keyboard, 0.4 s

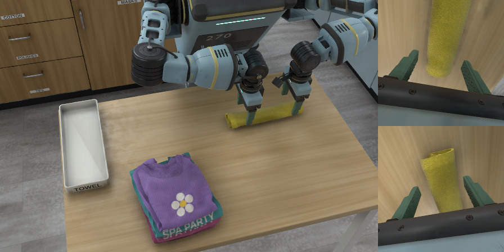R 194 987 941, -1 100 8, -25 -8 97, 80. L 352 986 987, -2 100 8, -24 -8 97, 80. Base. Camera 1828, 1 75 66, 100 -1 0

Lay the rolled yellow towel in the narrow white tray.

R> a1 f26 w5 k3 l1 L> a1 f27 w5 k3 l1
